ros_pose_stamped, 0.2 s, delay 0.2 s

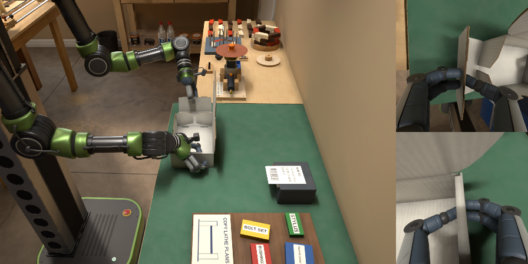R 598 -86 19, 69 3 -73, 1 -100 -3, 5, tips 0 -10 128, 12 12 130, -12 12 131. L 540 217 73, 24 -28 -93, 0 -96 29, 0, tips 0 8 129, 12 -8 130, -12 -9 130. Base. Camera 641 -872 813, -6 77 -64, 100 6 -3
right_pose: {position: {x: 0.5983, y: -0.0865, z: 0.0187}, orientation: {x: -0.929, y: -0.001, z: -0.370, w: 0.016}}
right_gripper: {position: 0.0048}
right_thumb: {thumb_x: 0.0000, thumb_y: -0.0096, thumb_z: 0.1285}
right_index: {index_x: 0.0115, index_y: 0.0122, index_z: 0.1305}
right_middle: {middle_x: -0.0115, middle_y: 0.0125, middle_z: 0.1310}
left_pose: {position: {x: 0.5403, y: 0.2174, z: 0.0727}, orientation: {x: 0.982, y: 0.016, z: 0.121, w: 0.147}}
left_gripper: {position: 0.0000}
left_thumb: {thumb_x: 0.0000, thumb_y: 0.0080, thumb_z: 0.1292}
left_index: {index_x: 0.0115, index_y: -0.0083, index_z: 0.1302}
left_middle: {middle_x: -0.0115, middle_y: -0.0086, middle_z: 0.1301}
base: {forward: 0.0000, left: 0.0000, turn_left: 0.000}

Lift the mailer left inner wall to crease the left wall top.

right_pose: {position: {x: 0.5978, y: -0.0849, z: 0.0112}, orientation: {x: -0.920, y: -0.003, z: -0.391, w: 0.019}}
right_gripper: {position: 0.0000}
right_thumb: {thumb_x: 0.0000, thumb_y: -0.0041, thumb_z: 0.1248}
right_index: {index_x: 0.0115, index_y: 0.0061, index_z: 0.1275}
right_middle: {middle_x: -0.0115, middle_y: 0.0058, middle_z: 0.1273}
left_pose: {position: {x: 0.5393, y: 0.1500, z: 0.1026}, orientation: {x: 0.992, y: -0.006, z: 0.124, w: -0.023}}
left_thumb: {thumb_x: 0.0000, thumb_y: -0.0045, thumb_z: 0.1202}
left_index: {index_x: 0.0115, index_y: 0.0011, index_z: 0.1249}
left_middle: {middle_x: -0.0115, middle_y: 0.0020, middle_z: 0.1246}
